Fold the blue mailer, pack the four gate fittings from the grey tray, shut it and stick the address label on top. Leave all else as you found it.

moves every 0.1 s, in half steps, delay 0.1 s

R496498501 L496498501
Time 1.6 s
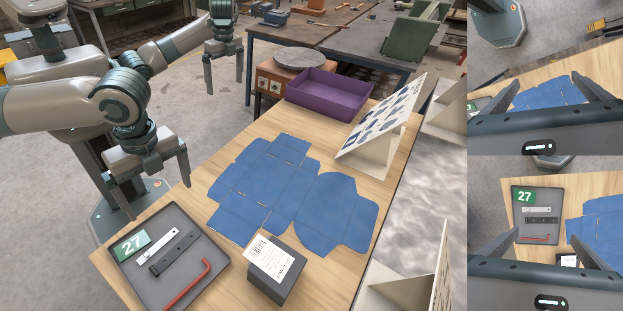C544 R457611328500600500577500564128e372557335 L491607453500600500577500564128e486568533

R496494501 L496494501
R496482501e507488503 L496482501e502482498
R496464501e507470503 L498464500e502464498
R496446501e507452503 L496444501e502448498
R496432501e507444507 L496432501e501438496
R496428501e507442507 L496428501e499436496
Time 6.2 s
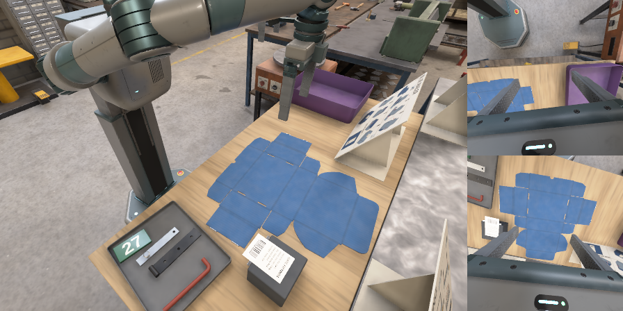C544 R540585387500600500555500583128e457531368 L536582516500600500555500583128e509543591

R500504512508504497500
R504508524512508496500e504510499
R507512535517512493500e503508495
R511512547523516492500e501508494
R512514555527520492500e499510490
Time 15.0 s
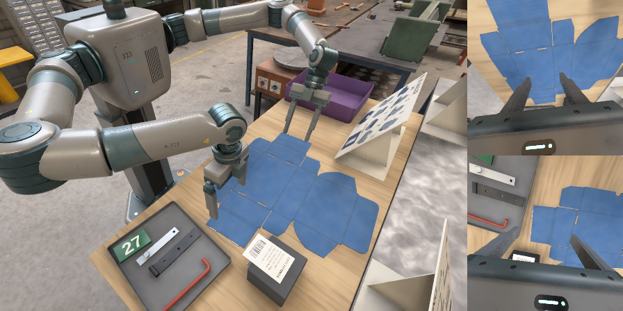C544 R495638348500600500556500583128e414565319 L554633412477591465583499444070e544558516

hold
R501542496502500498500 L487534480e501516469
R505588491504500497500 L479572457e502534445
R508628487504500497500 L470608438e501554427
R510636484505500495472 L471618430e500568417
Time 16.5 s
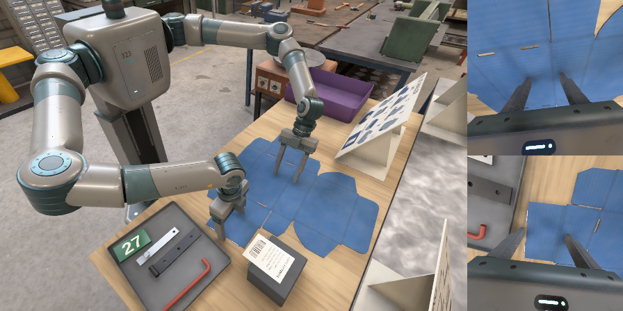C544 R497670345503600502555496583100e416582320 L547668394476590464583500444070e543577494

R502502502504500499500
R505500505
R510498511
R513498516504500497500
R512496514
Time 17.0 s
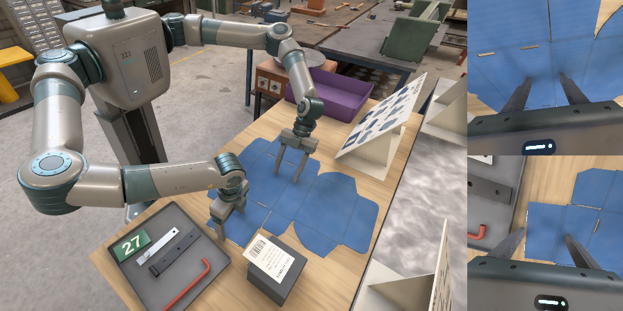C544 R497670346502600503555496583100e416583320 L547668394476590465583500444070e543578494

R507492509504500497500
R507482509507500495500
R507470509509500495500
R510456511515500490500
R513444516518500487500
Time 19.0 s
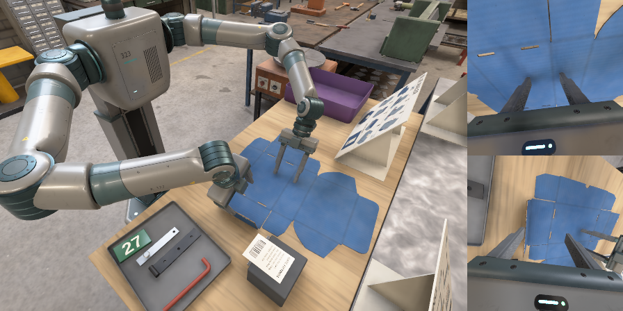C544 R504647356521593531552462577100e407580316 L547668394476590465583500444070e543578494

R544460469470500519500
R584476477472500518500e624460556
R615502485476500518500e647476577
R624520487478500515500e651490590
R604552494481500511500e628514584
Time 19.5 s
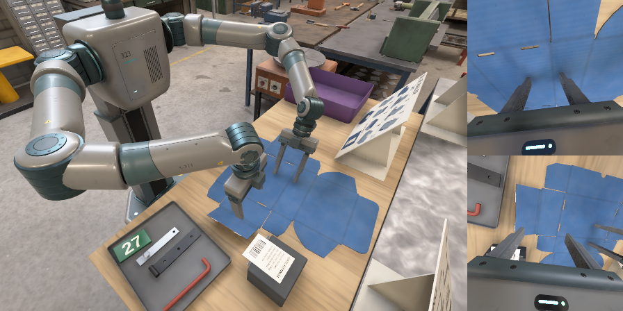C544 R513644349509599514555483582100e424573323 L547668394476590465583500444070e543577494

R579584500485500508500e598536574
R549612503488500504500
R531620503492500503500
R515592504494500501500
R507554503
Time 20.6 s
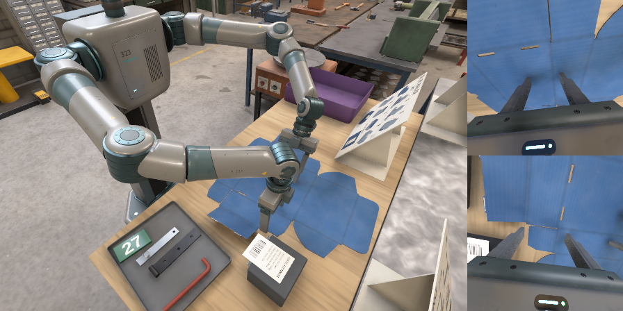C544 R529666350502600503555496583100e445583339 L547668394476590464583500444070e543577494

R504504497
hold
hold
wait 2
R500514500502500500500
R500526502
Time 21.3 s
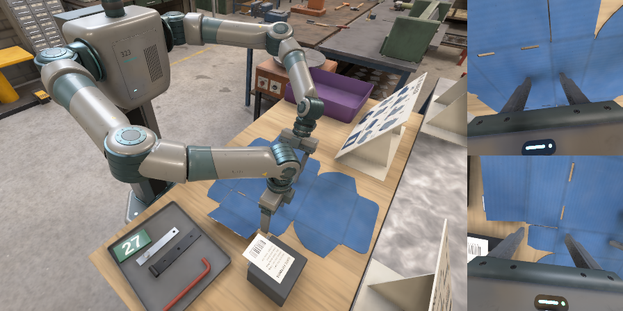C544 R530666350502600503555496583100e445583339 L547668394476590464583500444070e543577494

R503528506504500499500
R505518509
R508506511502500498500
R510504515
R508500513
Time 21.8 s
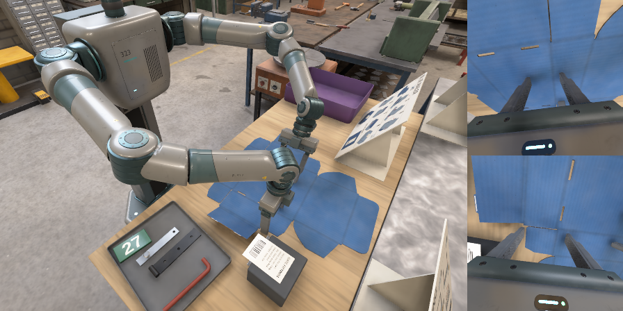C544 R530670351503600504556495583101e445586340 L547668394476590465583500444070e543577494

R507496509504500497500
R505482507507500495500
R505468507511500492500
R508452511515500490500
R510444515520500487500
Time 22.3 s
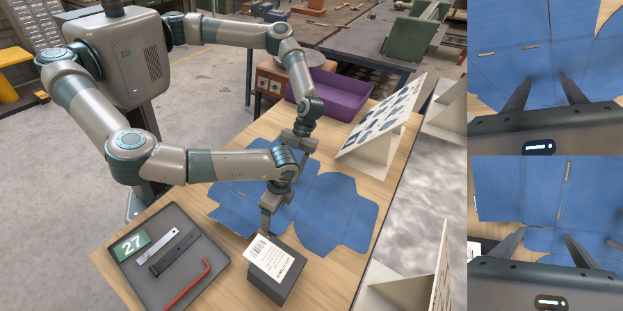C544 R531667351505600507556492583101e445585339 L547668394476591465583500444070e543577494

R513440522524498484500
R518438528526498484500e475490480
R523440535528498482500e481490483
R528444540528500482500e482496487
R532454548530500481500
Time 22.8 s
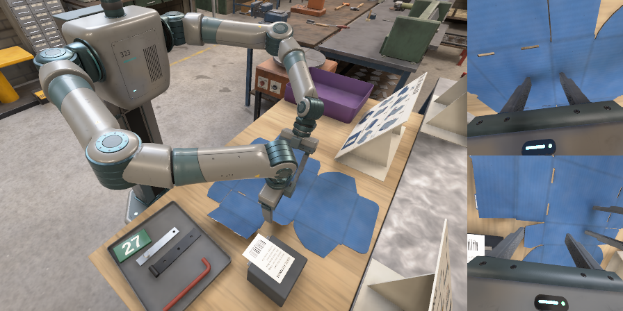C544 R533654355514597521554474580101e440582334 L547668394476591465583500444070e543577494

R536466553528500482500
R539488557524500484500
R540506561518500487500
R539526559515498490500
R537544557515498492500
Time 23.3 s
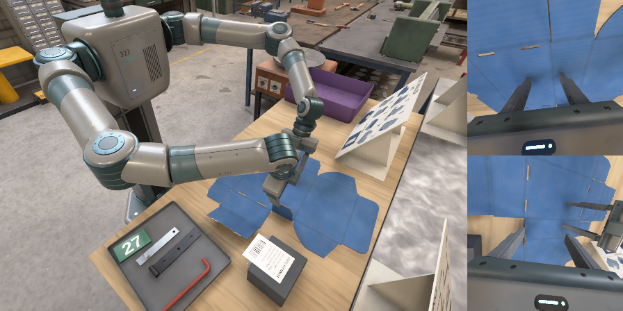C544 R539646364524591534551458576098e439583334 L547668394476590465583500444070e543577494

R533558548515498492500
R531552542515500492500
R523534533
R516536528
R513536518
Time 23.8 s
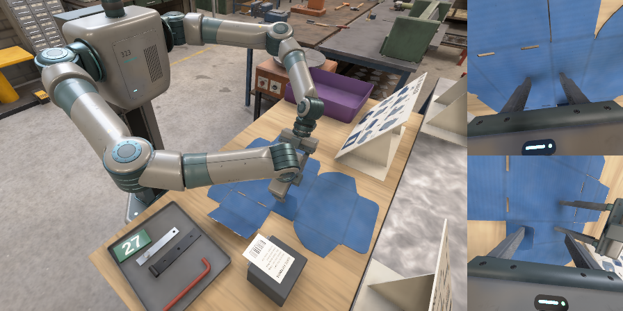C544 R545655374527587541548451573100e443591338 L547668394476590464583500444070e543577494

R508532513
R505522507
hold
hold
hold
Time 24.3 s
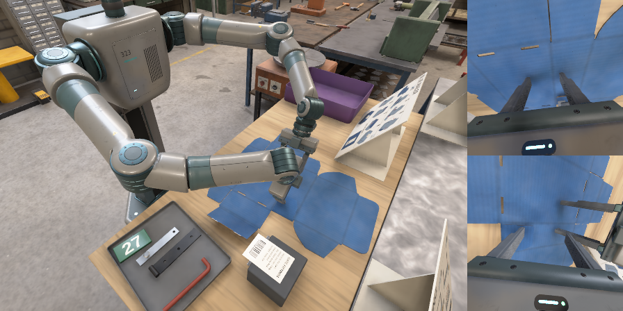C544 R547660376527587541548450572100e444595341 L547668394476590464583500444070e543577494

hold
R492474489498500500500e501478492
R483444480492498503500e496454484
R469414480483492509500e495426483
R455406495474482512500e502416490
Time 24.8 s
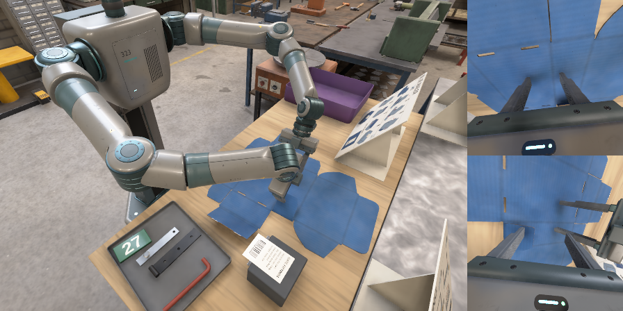C544 R545655374527588539548453574100e443592339 L547668394476590464583500444070e543577494

R447430524469460509500e508428499
R443466551470440503500e513452506
R440498572472424500500
R440512582473416498500
R438518586473414498500
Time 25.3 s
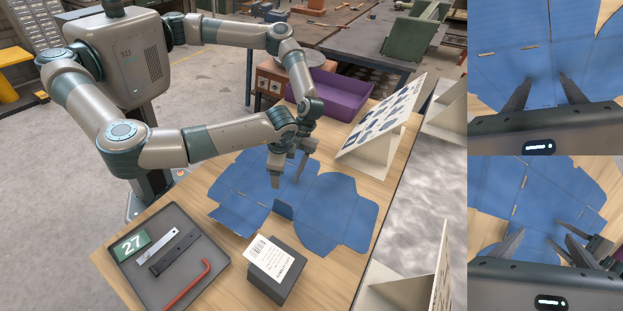C544 R534645382513595527520471594100e444579338 L547668394476590464583500444070e543577494

R440518588475414496500
R440518586475414496500
R440518586475414496500e529484528
R440518588475414498500
R440520586475414498500
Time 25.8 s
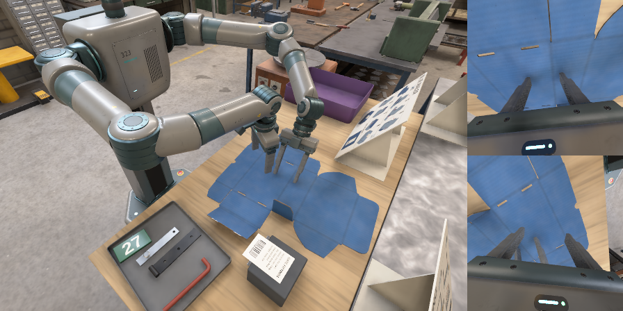C544 R522649399504599513461489591100e449577342 L547668394476590464583500444070e543577494

R444522581475414498500
R449534575477418495500
R460570557483440496500
R471602539490466500500e521552529
R485592519496486501500e511550519
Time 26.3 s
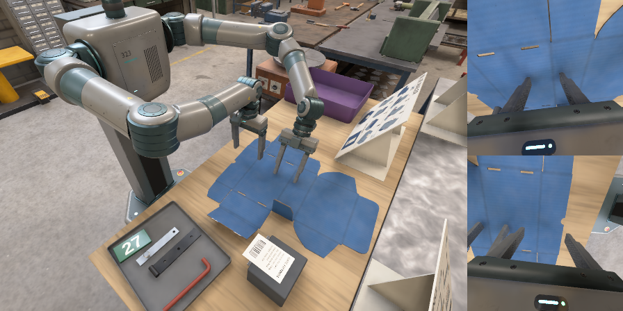C544 R512657415504600499419504558100e456576350 L547668394476590464583500444070e543577494

R493556509
hold
hold
hold
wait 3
R499498496
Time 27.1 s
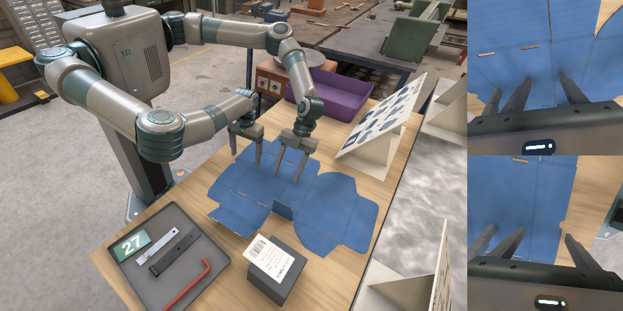C544 R510666417503600498417504555100e457582352 L547668394476590464583500444070e543577494

hold
hold
hold
R502514498
R502526498498500498500
R504528497
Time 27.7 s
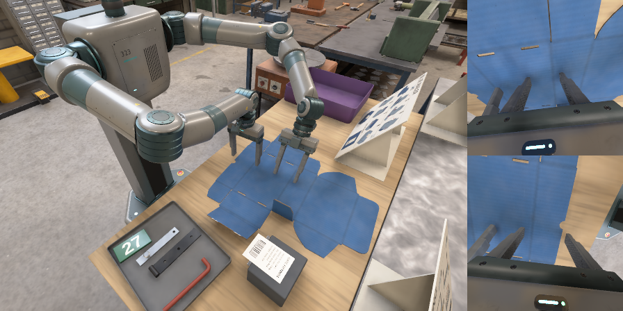C544 R510667416503600498417504555100e457582352 L547668394476590464583500444070e543577494

R505518495
R511508492500500498500
R515504490
R518502487497500496500
R516502487
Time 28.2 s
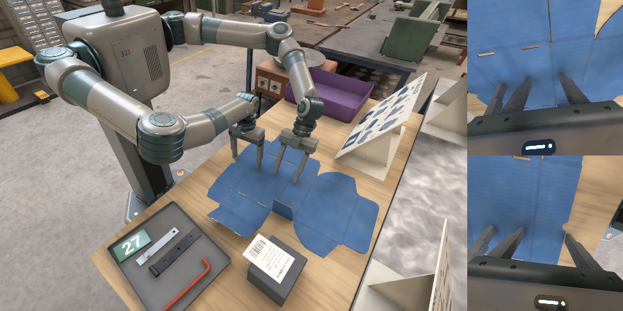C544 R512670416504600497417505555101e457584353 L547668394476590464583500444070e543577494

R513498490
R511496490
R511494490
R509492493
R507490493
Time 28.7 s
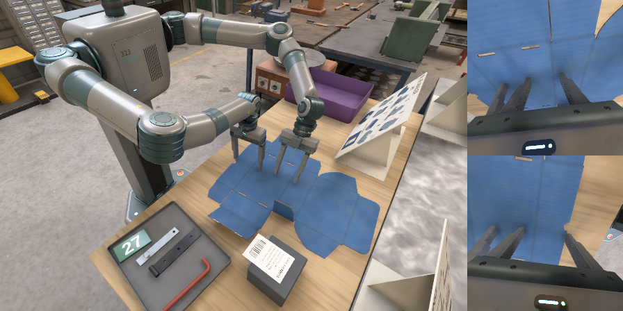C544 R513669415504600497417505555102e457584353 L547668393476590464583500444070e543577494

R507486493497502494500
R507482493497502492500
R509478493495500491500
R509474493494500489500
R511472492492500487500
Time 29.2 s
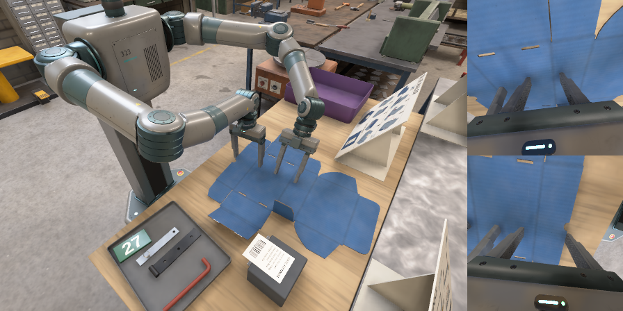C544 R513667415506600495417508555102e457582353 L547668393476590464583500444070e543577494

R511470490492502487500
R513468490492502487500
R516466487492500487500
R518464487492500485500e502464500
R520464485489500483500e502464500
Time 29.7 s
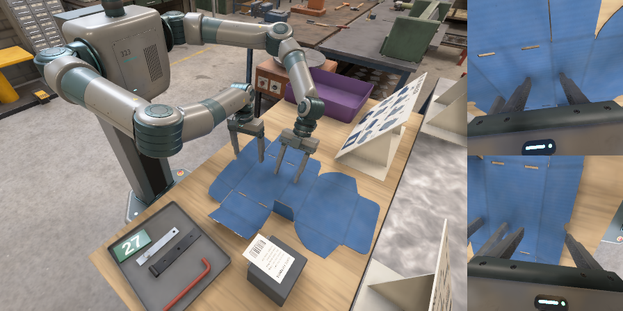C544 R514661414513599491418516554102e457578352 L547668393476590464583500444070e543577494

R520466485489502483500
R518474487
R514486488
hold
R500496498
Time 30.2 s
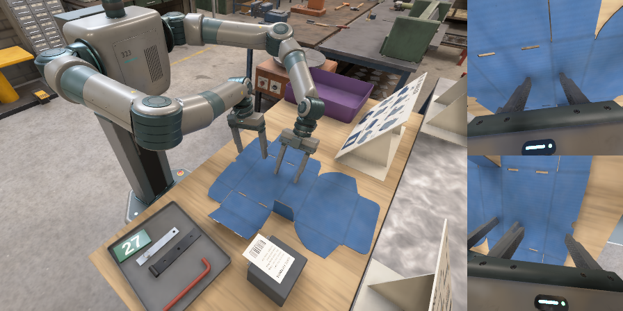C544 R517656412521597486420525554100e457573352 L547668393476590464583500444070e543577494

hold
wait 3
R498500500
hold
hold
hold
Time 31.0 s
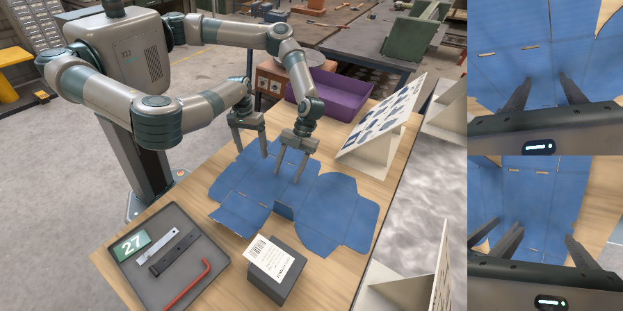C544 R517655412521597486420526554100e457573352 L547668393476590464583500444070e543577494

R513484490495500491500
R527468480489500483500
R536462470484500476500
R535468466484500476492
R528482459487500480500
R519496449490500485480
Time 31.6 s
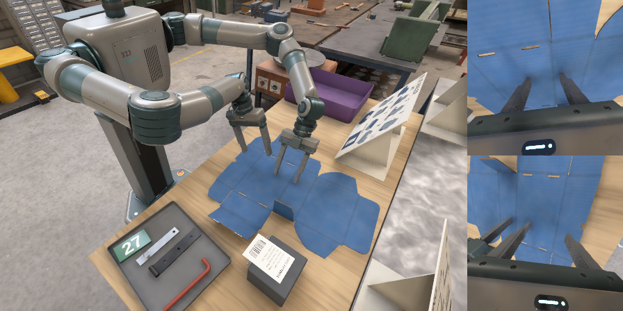C544 R521650409531593479423538552092e457569352 L547668393476590464583500444070e543577494

R509512438492500489500
R504522433495500491480
R502532435495500493500
R505538441495500493484
R511542452
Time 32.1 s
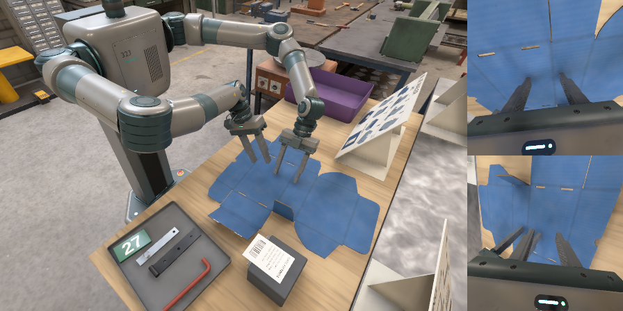C544 R524652397539588474427547549052e453570347 L547668393476590464583500444070e543577494

R518544461497500496494
R523548468e498530498
R526548474e503528504
R523550480e505532507
R516552487e505532507
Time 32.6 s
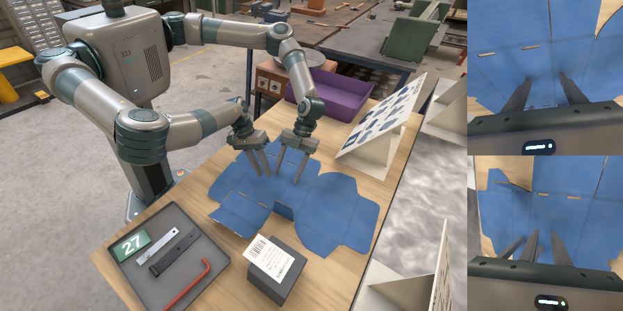C544 R528661389541587472428550548030e451576344 L547668393476590464583500444070e543577494

R511538492
hold
hold
hold
R492482503
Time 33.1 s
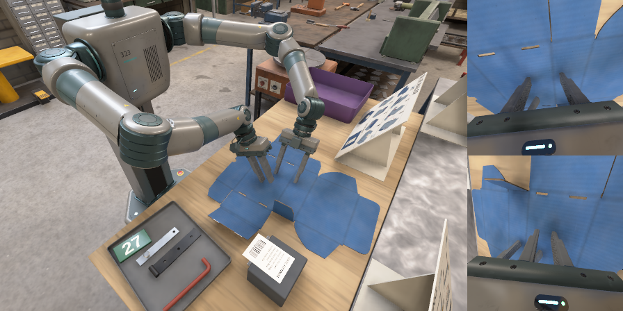C544 R530667388541587472428549548030e451579345 L547668393476590464583500444070e543577494

R482452513
R467428521
R458418527502500500500
R449420524503500504500
R446422518505504507500
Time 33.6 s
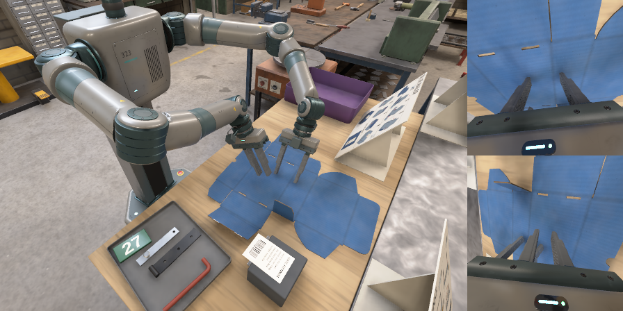C544 R526658391541587473428550548030e450574344 L547668393476590464583500444070e543577494

R445438508516522510500e479458481
R443458498528544510500e474482476
R444474490536562509500e469498470
R444480488540572508500
R443484486540574508500
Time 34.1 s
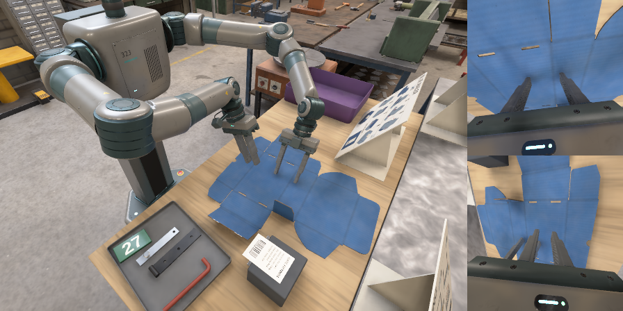C544 R514646392532592477437539567030e446567339 L547668393476590464583500444070e543577494

R441488487540574510500
R443492484540574510500
R443496484540574508500
R441500485540574508500e434528451
R441502485542574508470e428526452
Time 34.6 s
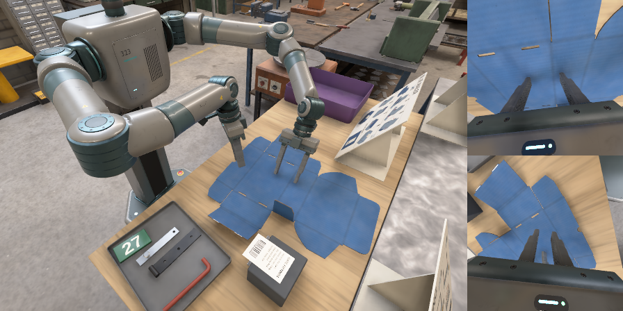C544 R503644390518598491480513597030e436571331 L547668393476590464583500444070e543577494

R443506484542574508500
R445508484542574508500
R449514483540572510500
R454522487538570508500
R462552490529552508500
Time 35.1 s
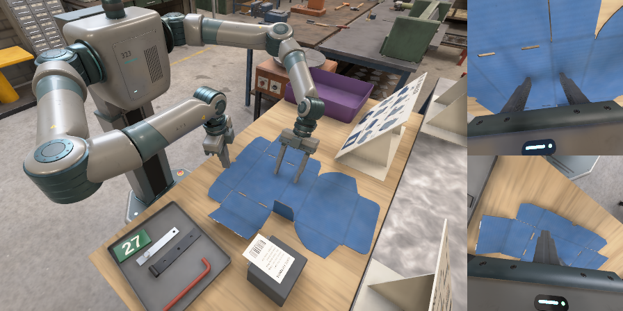C544 R491645386514598512531485594000e420577321 L547668393476590464583500444070e543577494

R470584490519532503500
R481614495e469566497
R490622498
R496590501500502500500
R498552500
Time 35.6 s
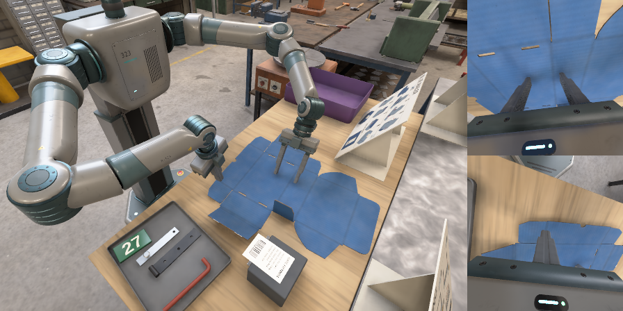C544 R486661385514597522553474581000e410590318 L547668393476590464583500444070e543577494

hold
hold
hold
hold
R502472502490474498500
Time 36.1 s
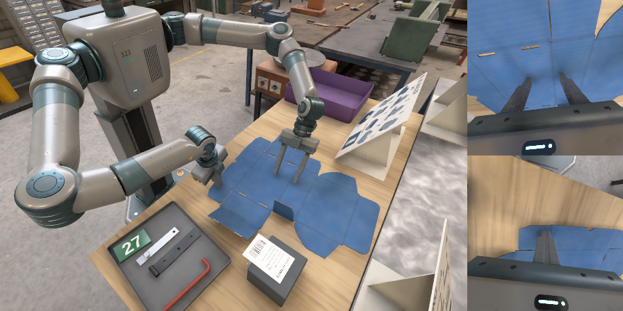C544 R485668385515597521554474580000e409593318 L547668393476590464583500444070e543577494

R505444505479446495500
R515434520469426495500
R528444536465418495500
R541462555465416495500
R551474567465416493540e616456561
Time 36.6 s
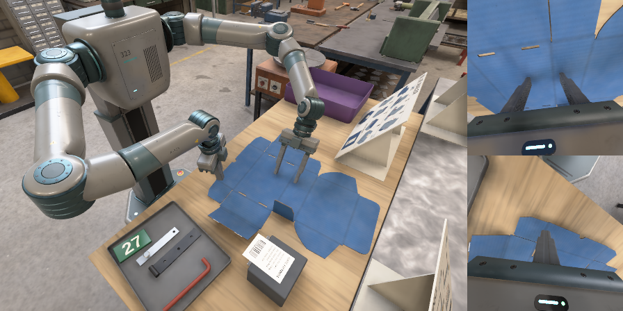C544 R487659387512599512523485596000e418586321 L547668393476590465583500444070e543577494

R554484573465416493540e618456571
R556488576465416493540
R556488576465416493540
R558488576467416493540
R556488576467416493533
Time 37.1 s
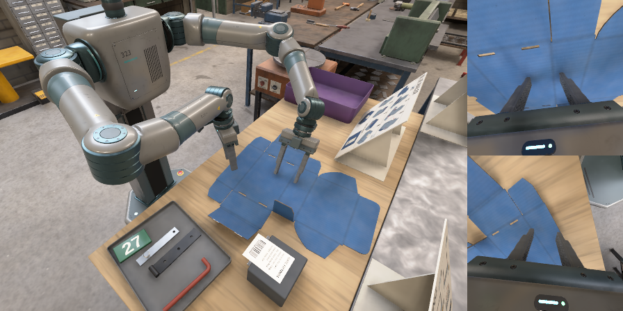C544 R498655402514599495464510593067e441577335 L547668393476590464583500444070e543577494

R555494573467420493500
R545528560466434489500
R537558545469450484500
R522558525480470487500
R510536513
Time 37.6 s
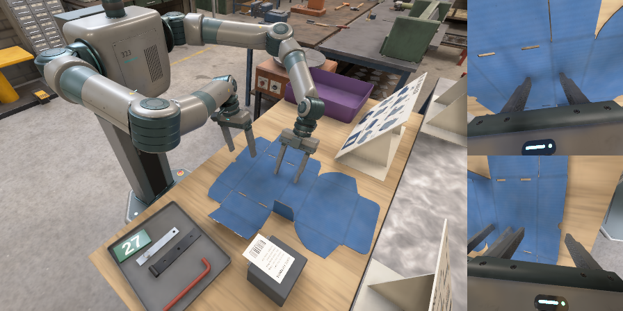C544 R508658415526595481425532558100e457574352 L547668393476590464583500444070e543577494

hold
hold
R500500498
hold
hold
hold
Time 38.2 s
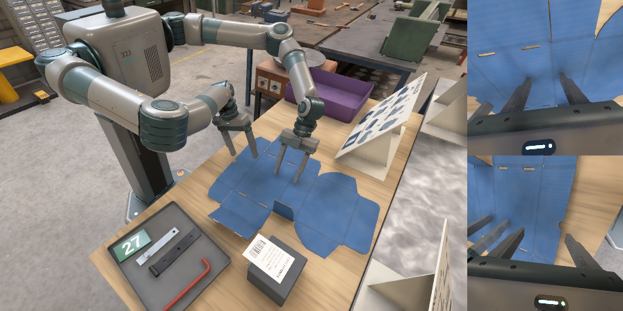C544 R509662417531593479423537551100e459577355 L547668393476590464583500444070e543577494

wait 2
R505508493502500502500
R510516488503500504500
R514518486
R516514485503500504500
R516508487
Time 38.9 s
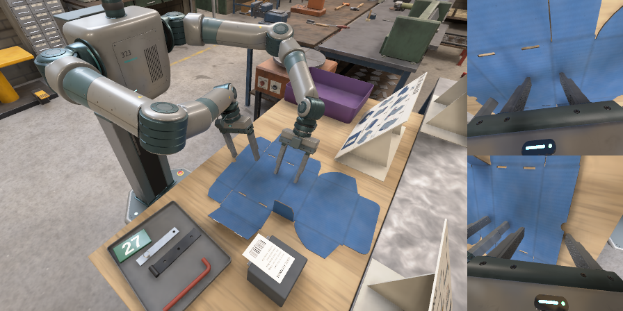C544 R511664416529593480422536552100e459578354 L547668393476590464583500444070e543577494

R515502490e497498496
R511496492500500498500e500492500
R509488493
R509484493497500494500
R507480493495500493500
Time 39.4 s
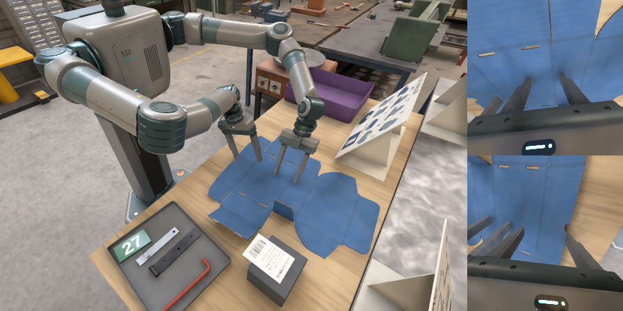C544 R513664415529594481422534552101e458577354 L547668393476590464583500444070e543577494

R509476493
R509474493495500493500
R511472490
R514470488
R518466485500502498500
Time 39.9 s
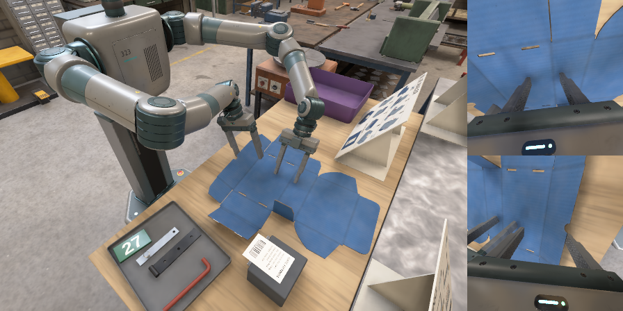C544 R514659414532593479423538551101e459574354 L547668393476590464583500444070e543577494

R520466485500502500500
R518474487
R513486490500500500500
R507494495
hold
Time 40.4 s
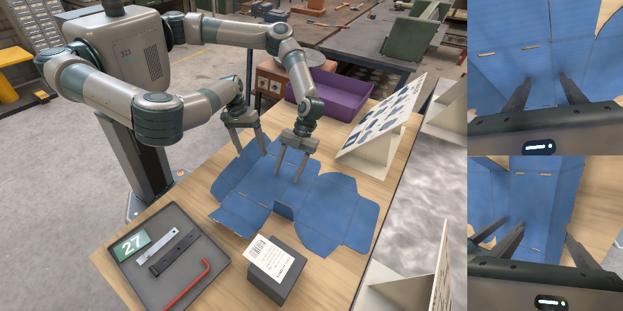C544 R516655412530593479423537552101e458571353 L547668393476590464583500444070e543577494

hold
R516484487502500500500
R529472479502500502500
R538466470497500496500
R539470466492500487491
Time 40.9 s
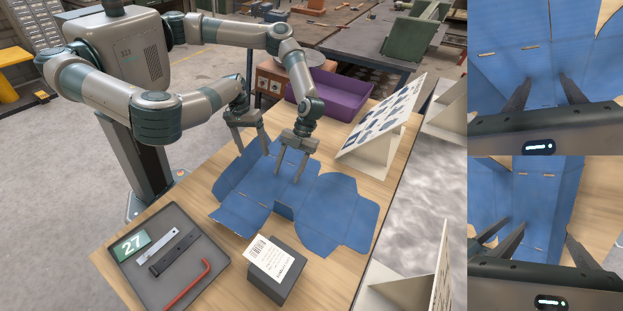C544 R519652411529594480422535552101e458570353 L547668393476590464583500444070e543577494

R532482455489500483500
R522496446490500485479e483492478
R512512431492500487500e475500471
R505524424492500489480e470512464
R503538425493500491500e470522464
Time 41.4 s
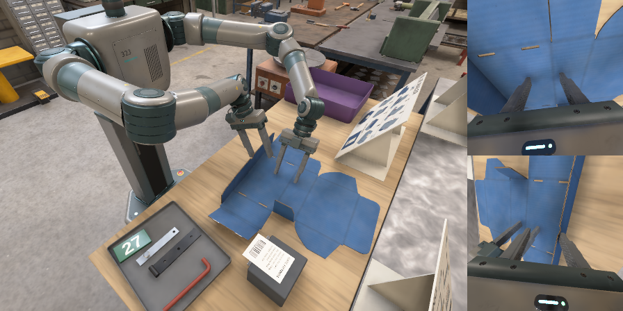C544 R524650402537590476425544550058e455567350 L547668393476590464583500445070e543577494

R506538434493500491483
R510546448
R518544459497500494494
R523548466
R527552466
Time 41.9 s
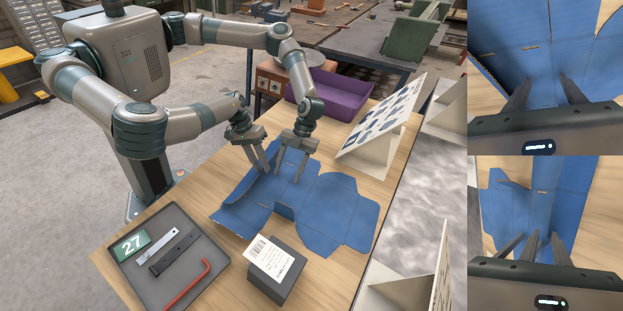C544 R526657392542587474427549548031e451572344 L547668393476590464583500445070e543577494

R529566465
R527574466
R525572468
hold
hold
